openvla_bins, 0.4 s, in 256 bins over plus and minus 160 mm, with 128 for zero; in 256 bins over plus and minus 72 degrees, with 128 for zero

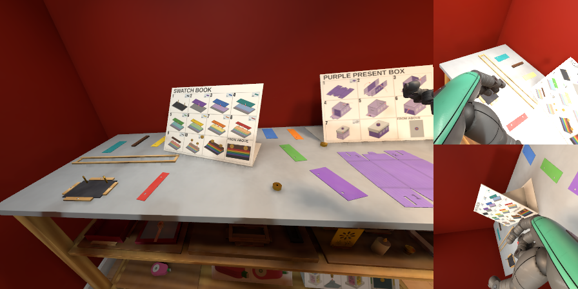R 288 -92 183, -96 -28 6, 3 14 99, 37, tips 16 10 123, 16 80 117, 6 44 73, -10 40 66, -21 39 59. L -303 -54 137, 59 18 79, 77 14 -62, 96, tips 15 12 123, 21 -106 124, 4 -106 125, -13 -107 122, -28 -104 102. Base. Head 14 6. Camera 322, -9 -89 -46

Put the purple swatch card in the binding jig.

143 115 176 106 113 181 107 128 129 126 128 129 128 128 128 129 128 127 128 128 128 128 128 128 128 128 128 128 255 128 128 128 128 128 128 128 128 128 128 128 128 128 128 128 128 128 128 128 128
